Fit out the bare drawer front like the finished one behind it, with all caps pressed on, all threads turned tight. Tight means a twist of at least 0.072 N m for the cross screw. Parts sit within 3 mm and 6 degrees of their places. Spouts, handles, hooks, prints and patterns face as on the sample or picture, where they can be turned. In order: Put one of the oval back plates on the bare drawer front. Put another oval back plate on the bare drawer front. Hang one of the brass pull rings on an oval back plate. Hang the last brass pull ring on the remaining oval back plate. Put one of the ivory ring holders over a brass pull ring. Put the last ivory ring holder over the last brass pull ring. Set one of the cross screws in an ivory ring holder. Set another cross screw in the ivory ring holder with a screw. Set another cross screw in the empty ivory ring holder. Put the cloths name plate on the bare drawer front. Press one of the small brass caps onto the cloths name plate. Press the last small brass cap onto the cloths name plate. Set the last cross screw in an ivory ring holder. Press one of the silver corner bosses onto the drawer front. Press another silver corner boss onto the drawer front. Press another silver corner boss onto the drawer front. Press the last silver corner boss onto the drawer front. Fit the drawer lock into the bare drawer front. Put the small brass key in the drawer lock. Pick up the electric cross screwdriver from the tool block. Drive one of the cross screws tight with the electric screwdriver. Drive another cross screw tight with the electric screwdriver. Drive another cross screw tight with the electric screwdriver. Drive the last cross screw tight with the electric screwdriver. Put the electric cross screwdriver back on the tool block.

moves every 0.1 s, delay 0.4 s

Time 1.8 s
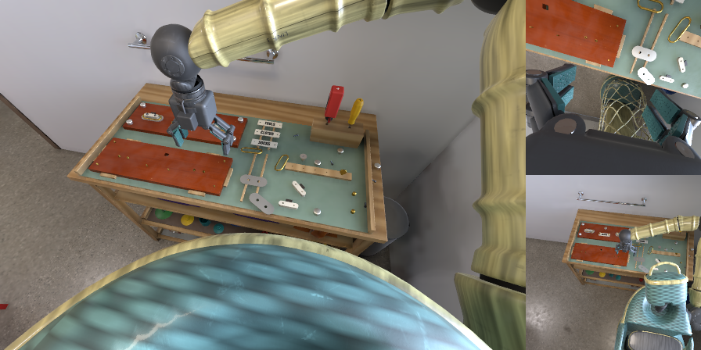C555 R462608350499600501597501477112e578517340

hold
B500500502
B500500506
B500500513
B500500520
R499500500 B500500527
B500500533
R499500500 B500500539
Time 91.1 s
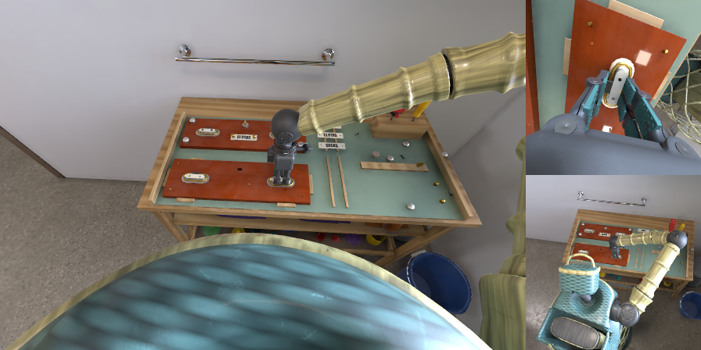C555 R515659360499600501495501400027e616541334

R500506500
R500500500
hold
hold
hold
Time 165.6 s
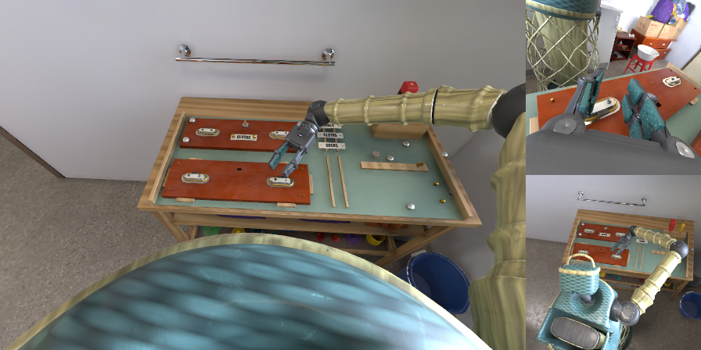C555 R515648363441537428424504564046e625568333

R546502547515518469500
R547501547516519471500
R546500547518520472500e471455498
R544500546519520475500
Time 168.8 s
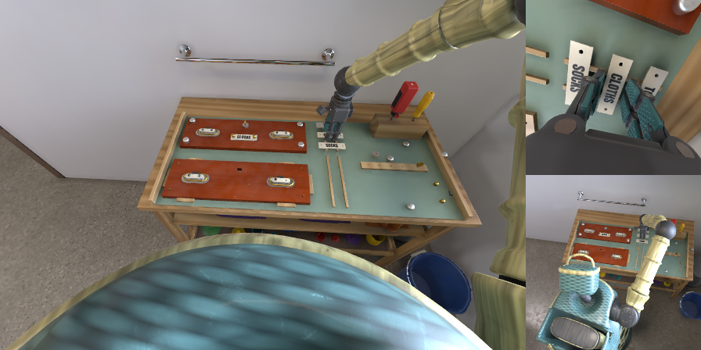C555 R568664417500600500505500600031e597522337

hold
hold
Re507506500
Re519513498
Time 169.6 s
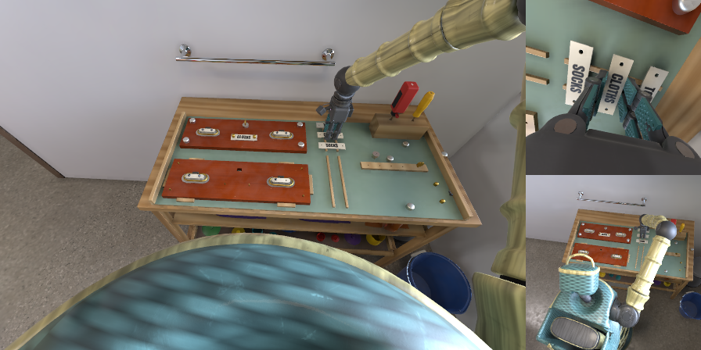C555 R569664417501600500506500600029e598522336

Re527527495
Re523526496
hold
hold
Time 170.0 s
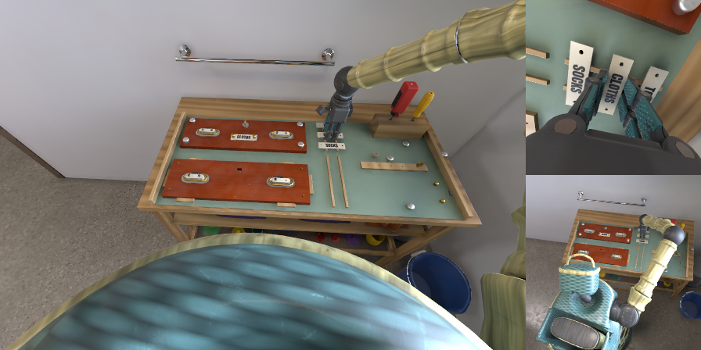C555 R568664417501600500506500600029e612532334

hold
R499499499
R498492498
R495478497499500500500e502488495
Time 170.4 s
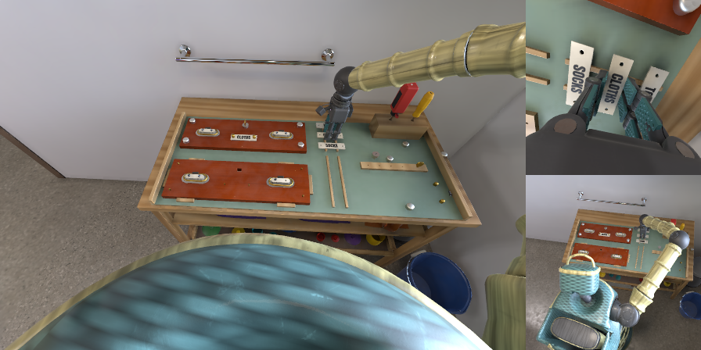C555 R568664417500600500506500600029e618538332

R490466494e502481492
R479470486e496477494
R467481478e490479498
R457492472e485483502
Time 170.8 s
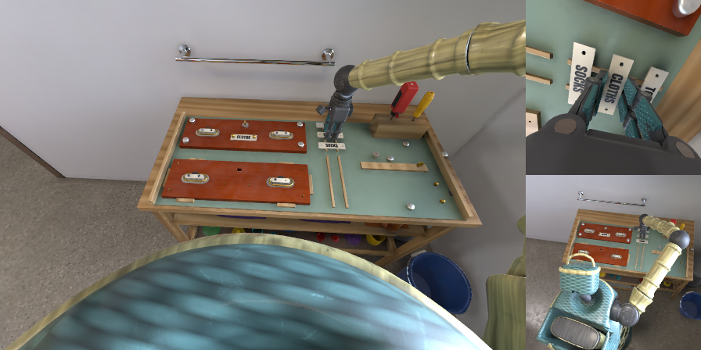C555 R568662415501600499506501600029e618537331

R452498468e480484504
R450499466e477484505
R449499466e475485506
R449500466e473487507
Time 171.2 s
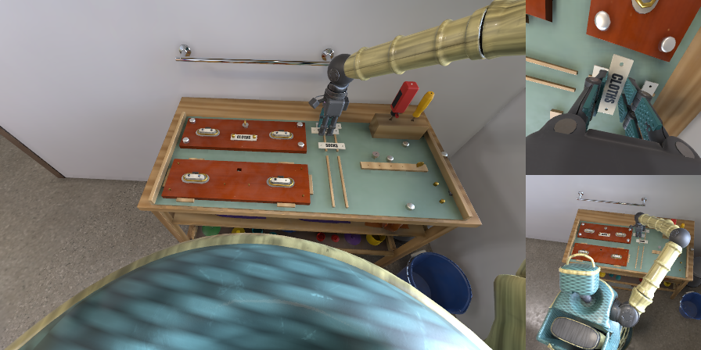C555 R557651409501600499506501600029e617528329

R450499467e471487507
R450499467e468488507
R449499466e466489507
R449499466e464490507
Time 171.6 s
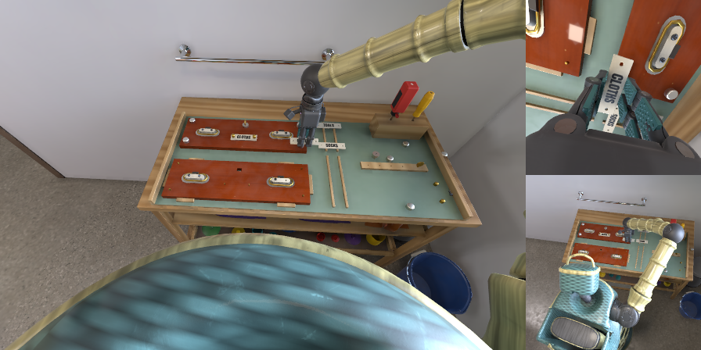C555 R532651392501600499506501600029e604519332

R449500466e462490506
R449500466e460491505
R450499466e459491504
R452499468500500501500e460492503
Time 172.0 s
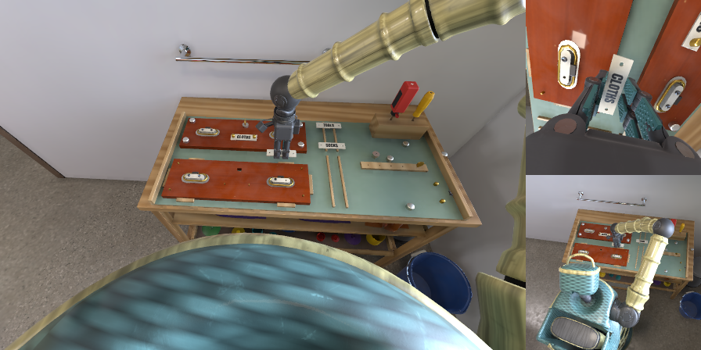C555 R513651379501600499506501600029e592514334

R455500470e461495503
R465505477e468500503
R476509484e475503503
R488511491e486507504
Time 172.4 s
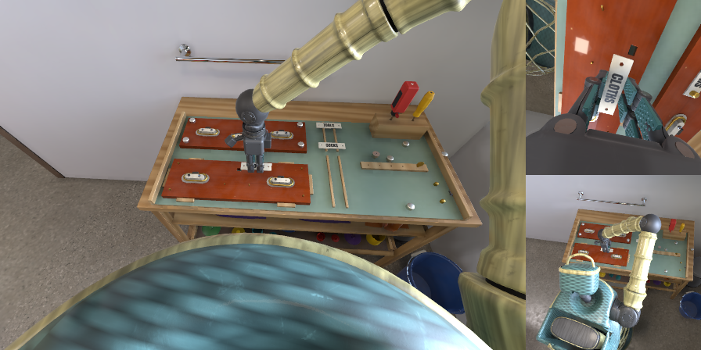C555 R491651365501600499506501600029e574510337

R496511497
R499508499
R500505500
R500502500
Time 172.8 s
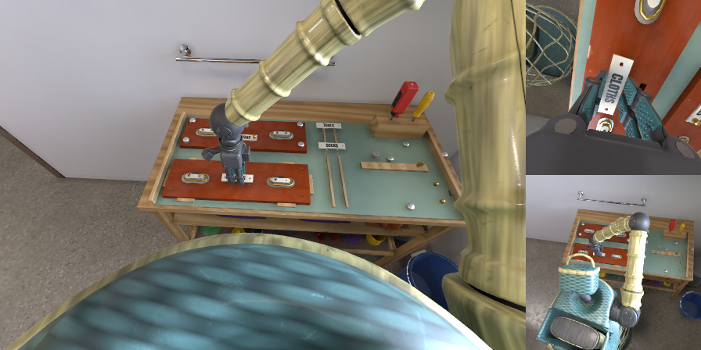C555 R478653356501600499506501600029e559509338

hold
hold
hold
hold
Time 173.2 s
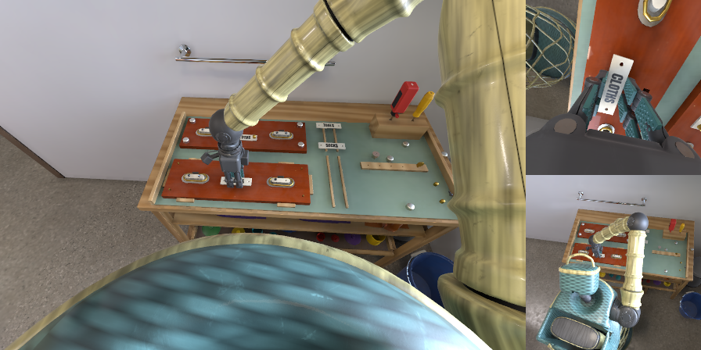C555 R477657356500600499506501600029e557511339

hold
R500501500
R500503500
R500504500501500500500
R500505500
R500505500
R500506500
R501506500
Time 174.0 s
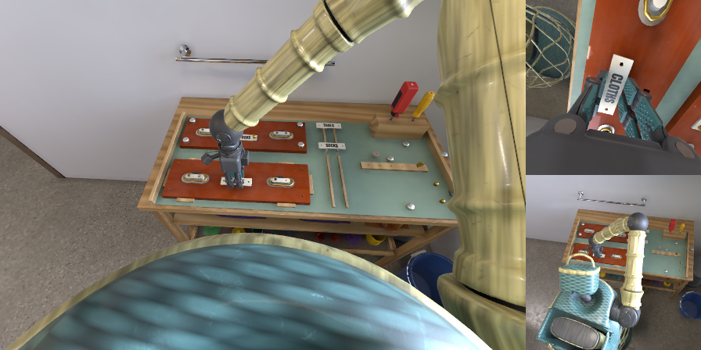C555 R477657356500600499506501600029e557512340

R500499500
hold
hold
hold
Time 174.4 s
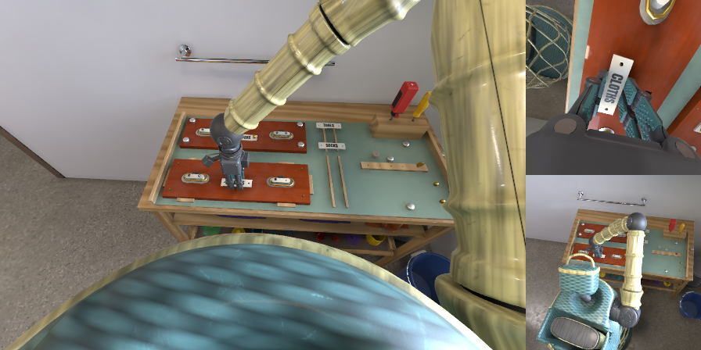C555 R477660356500600500506500600029e555512340

hold
hold
hold
R500501500
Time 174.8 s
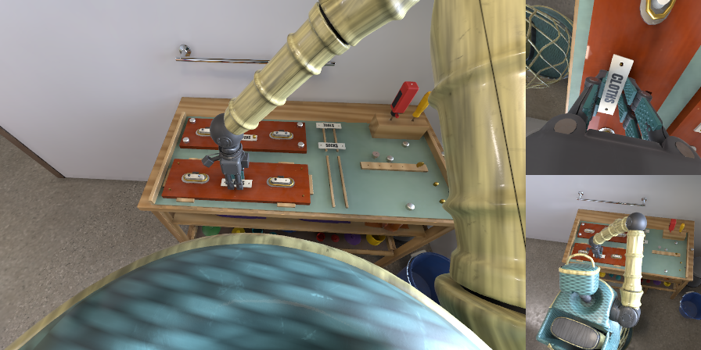C555 R477659356500600500506500600029e555512340

R500503500
R500504500
R500505500
R500505500
R500505500
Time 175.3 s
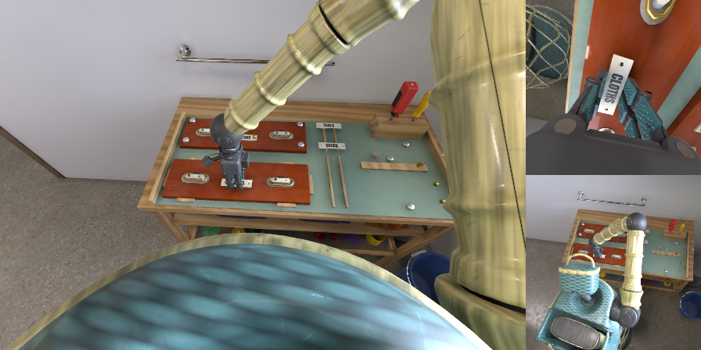C555 R477659356500600500506500600029e555512340

R500503500
hold
hold
R500501500499500500511
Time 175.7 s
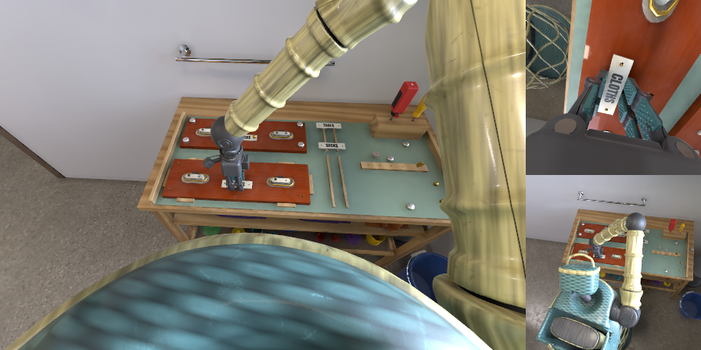C555 R477662356500600500506500600029e554513340

hold
hold
hold
hold
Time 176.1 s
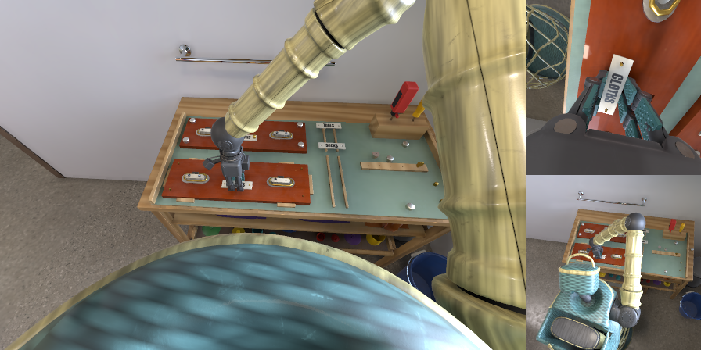C555 R477662356500600500506500600029e553513340

hold
R500493501
R501484501500500500506
R506474500e516485492
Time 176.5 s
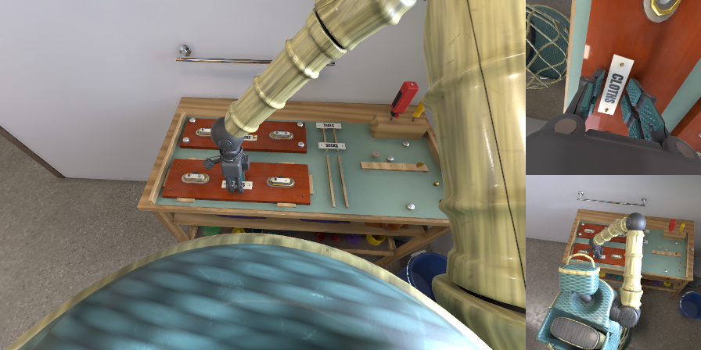C555 R477662356500600500506500600040e554514341

R513470499e524482490
R528477500e532484489
R542488501e539488489
R553496501e544492489
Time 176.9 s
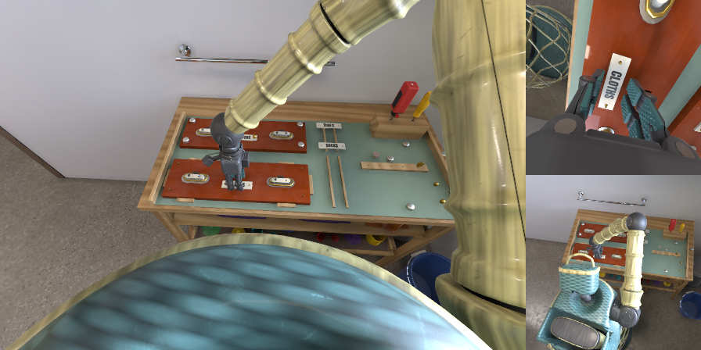C555 R478658356500600500506500600044e555511339

R559499501e547493487
R560500501e549495486
R560500501e549496484
R561500501e548497482
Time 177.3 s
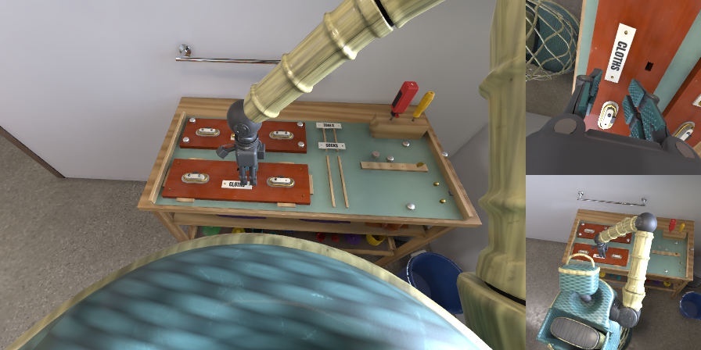C555 R492649356500600500506500600046e569505335

R561500500e548498479
R560500501e547499477
R560500501e546501475
R560500501e546502474
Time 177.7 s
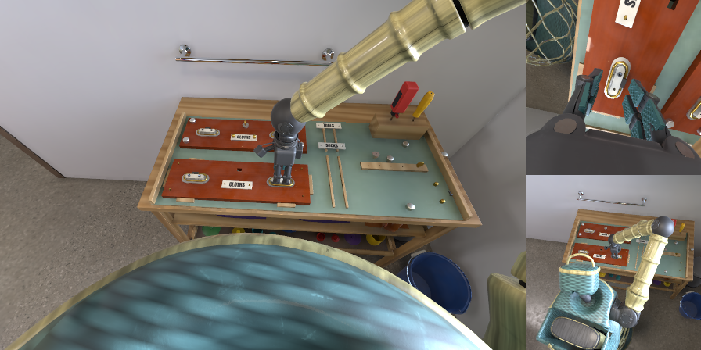C555 R518649356500600500506500600046e590502328

R560499501e545503472
R561499501e543504470
R561500501e541506468
R560500501e539507468
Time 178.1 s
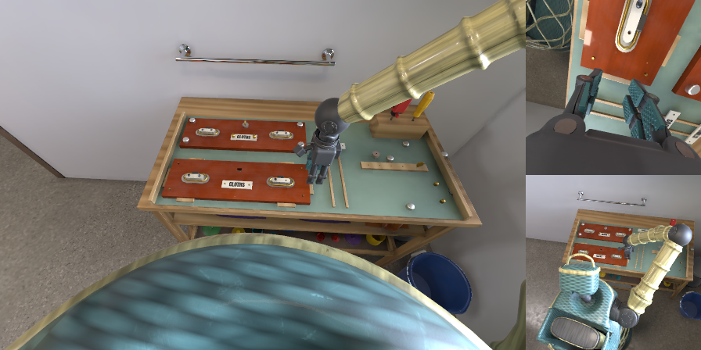C555 R545649356500600500506500600046e611502318

R560500501e537508467
R560500501e535509467
R560500501e533510466
R560499502e530511467
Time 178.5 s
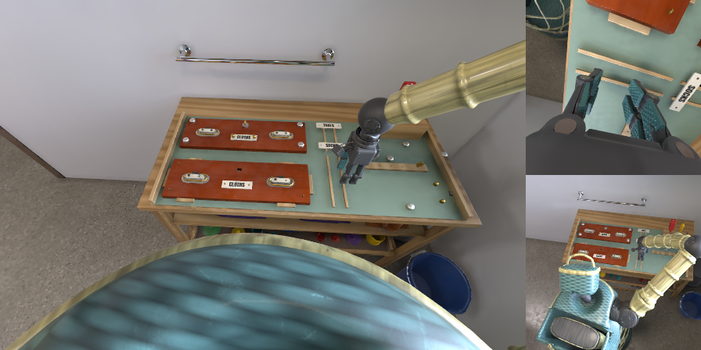C555 R571649357500600499506501600046e632504304

R561499502e528512467
R560499502e525512469
R560500502500500498500e523513471
R560500502e520514473
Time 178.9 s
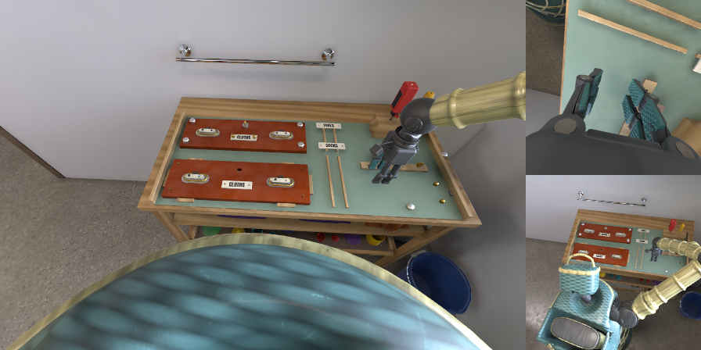C555 R598649357500600499506501600046e648509289

R560499502e518514474
R557499501e516513476
R551502501e513513482
R537509501e508512493
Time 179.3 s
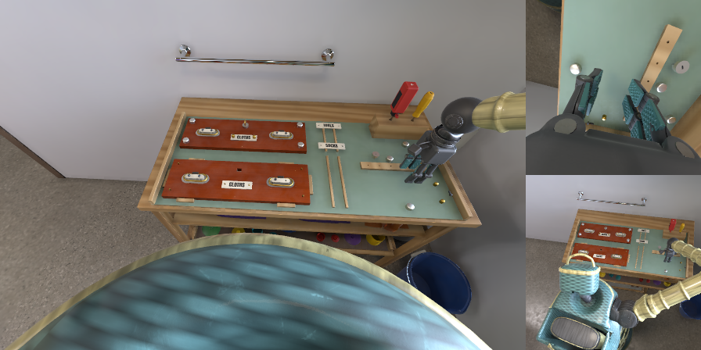C555 R624650357500600499506501600046e660515274

R523516501e504511502
R510517501e501509507
R502513501e500506506
R499507500
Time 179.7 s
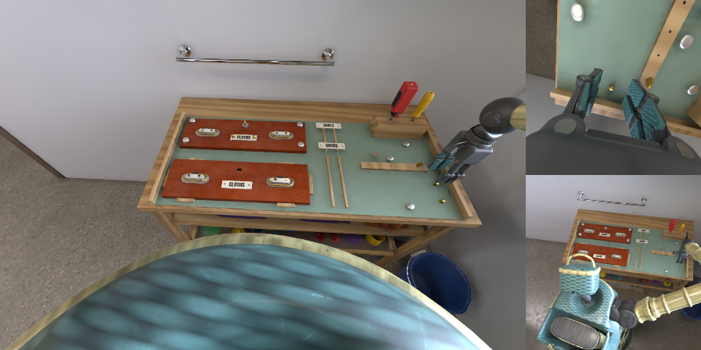C555 R649651357500600499506501600046e668523263

R499503500
R499501500
hold
hold
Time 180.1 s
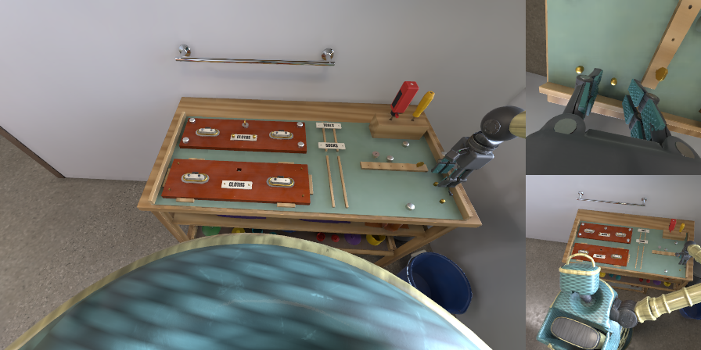C555 R652657357501600499506501600046e669525264

hold
hold
hold
R499499500
hold
R499499500
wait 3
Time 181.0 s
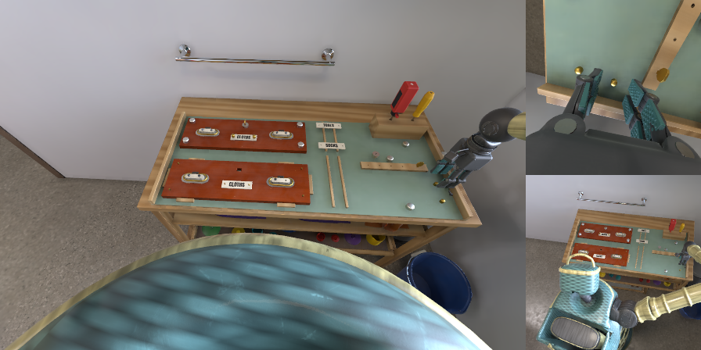C555 R652657358501600499506501600046e669526265

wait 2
R500506501500500500476
R500512501
R500516501
R500516500
R500511500
R499506499
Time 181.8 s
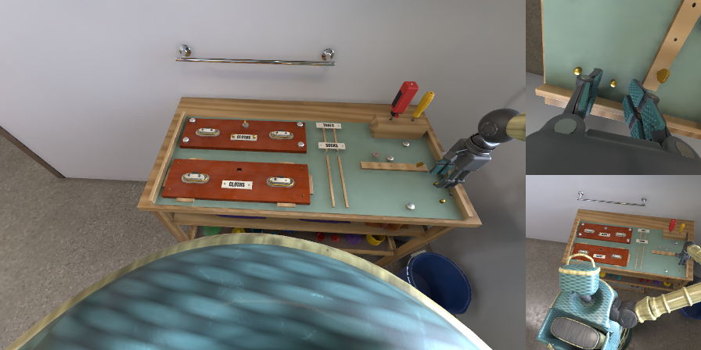C555 R652659358501600499506501600041e669526266

hold
R499500500
hold
R500499500500500500478
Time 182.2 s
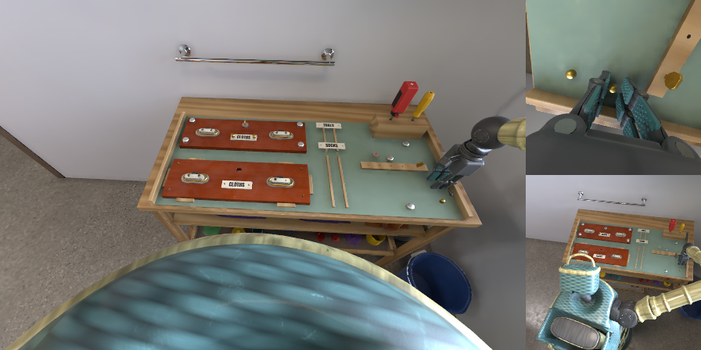C555 R652665358501600499506501600022e668528269

hold
hold
R499500500
hold
hold
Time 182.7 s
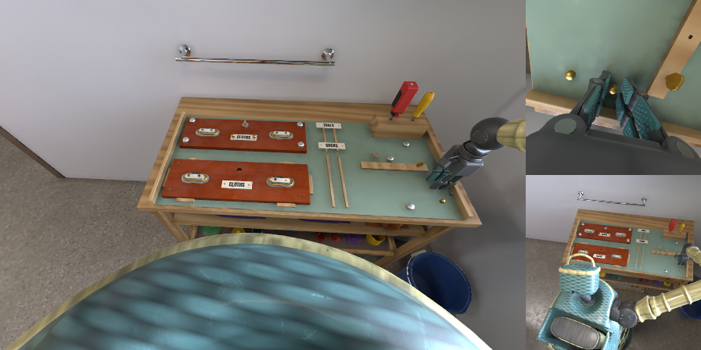C555 R652665358501600499506501600017e668529269

R499491500
R498482500e501494491
R494470500e501489487
R487464500e498483488
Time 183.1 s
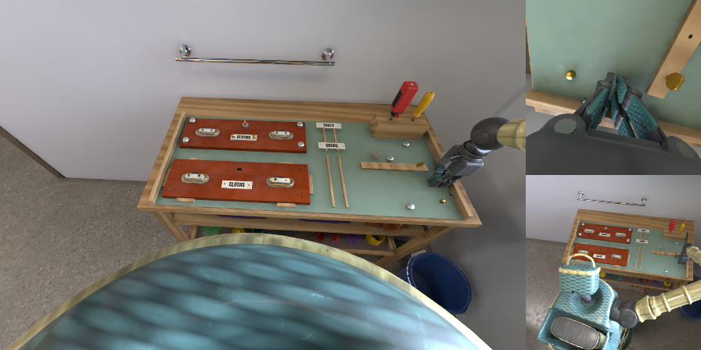C555 R652665358501600499506501600006e668529269

R471470500e493481498
R456482500e488482509
R445491500e484482519
R438497499e481484526
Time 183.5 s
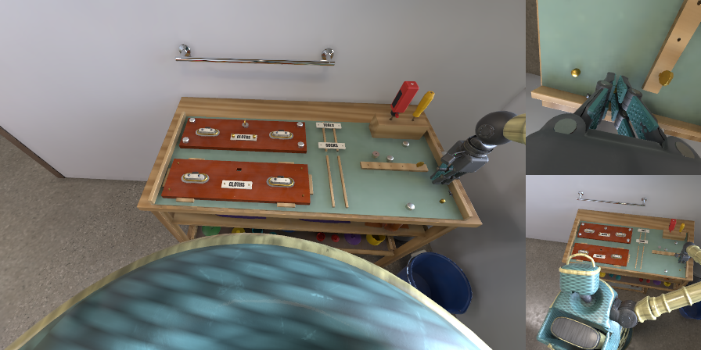C555 R651658358501600500506500600006e668526266

R436499499e479485530
R436500499e476486532
R436500500e474487533
R435500499e471488534
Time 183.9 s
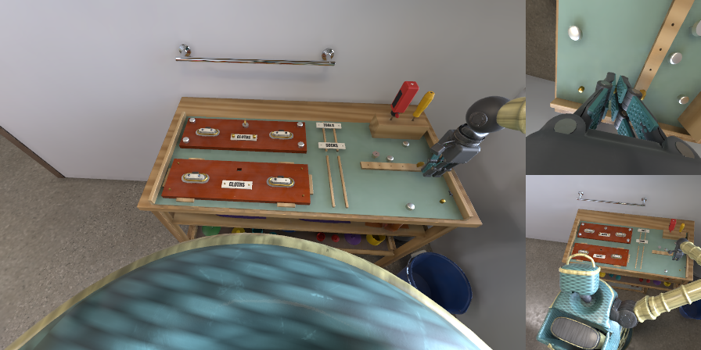C555 R634649358501600499506501600006e664517269

R435499499e469489535
R436499499e466490536
R436499500e463491536
R436500500e461492535
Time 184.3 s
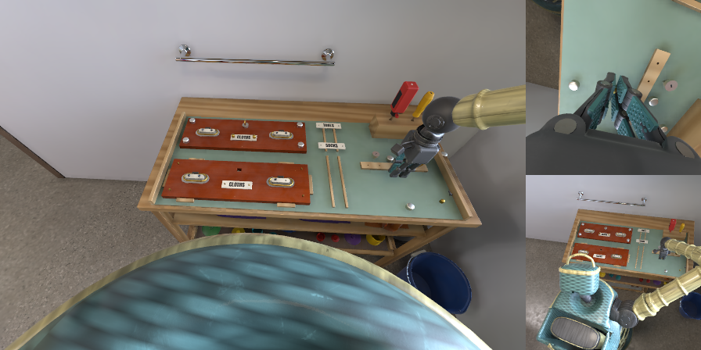C555 R607649358502600499506501600006e653510283

R436500500e459494534
R436499500e457495533
R436499500e455496532
R436500500e453497530
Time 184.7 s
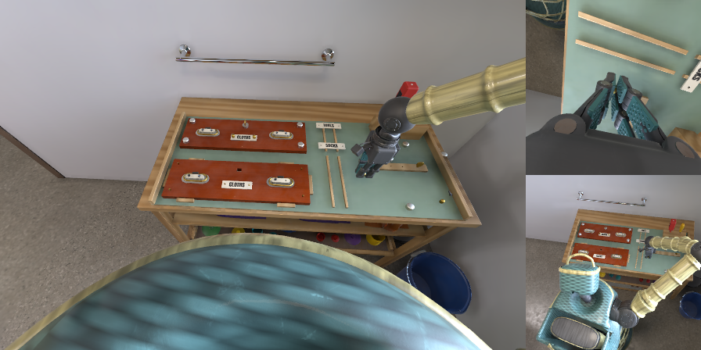C555 R579649357502600499506501600006e637505299

R436500499e452499528
R436499499500500501500e452500525
R436499500e451501523
R436500500e451503522
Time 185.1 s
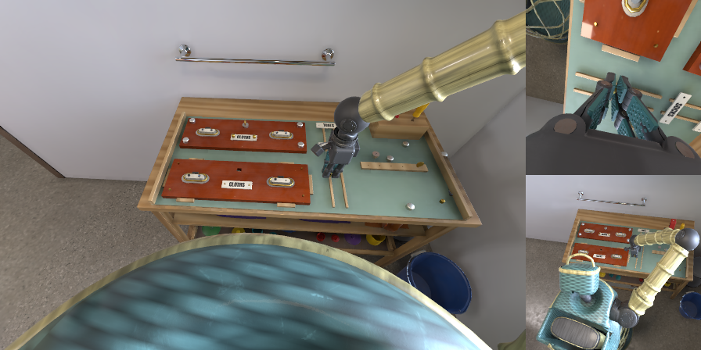C555 R551649357502600499506501600006e618502314

R436500500e451505520
R436499500e451506517
R436499500e451507514
R437500500e451508513
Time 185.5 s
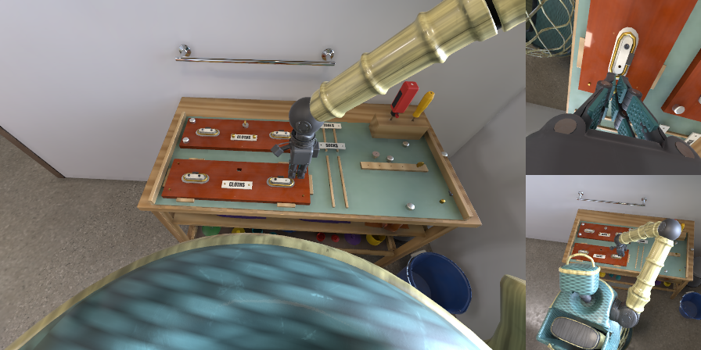C555 R520649357502600499506501600006e590502328

R438500499e453509511
R442500500e456510509
R454506499
R468511499
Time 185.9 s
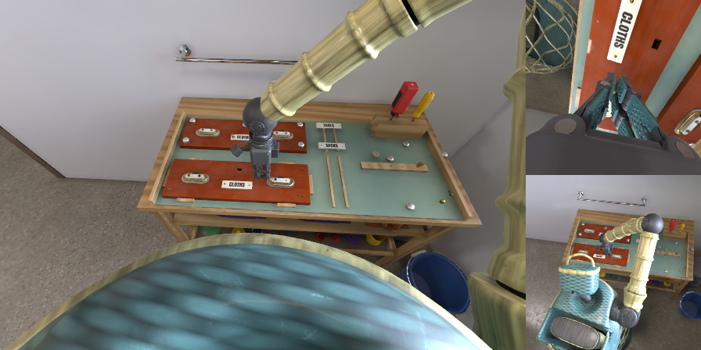C555 R495649357502600499506501600006e573504334

R484513500
R495512501
R500509500
R500505500
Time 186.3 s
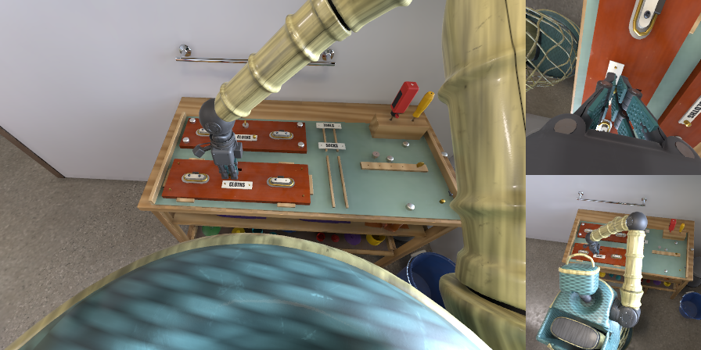C555 R471650356502600499506501600006e554509338

R500502500
hold
hold
hold
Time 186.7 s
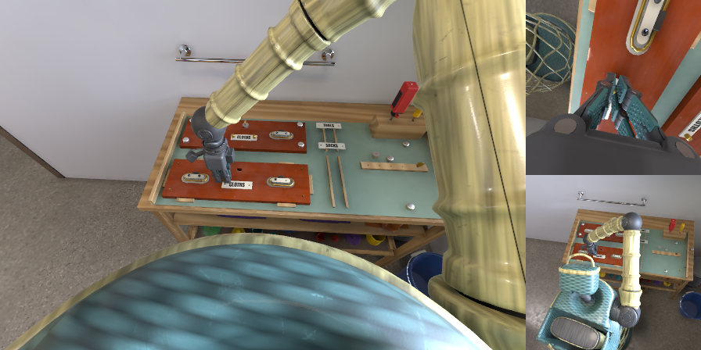C555 R467656356501600499506501600006e548512340

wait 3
R501500499
hold
R500500500
hold
hold
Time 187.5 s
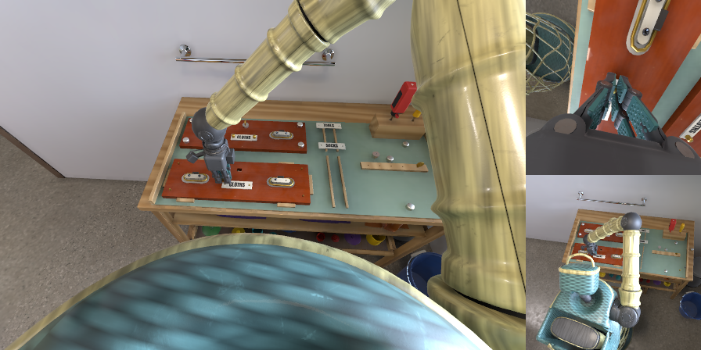C555 R467656356501600499506501600006e548512340

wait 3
R500501500
R500503499
R500504499
R500505500
R500505500e501506503
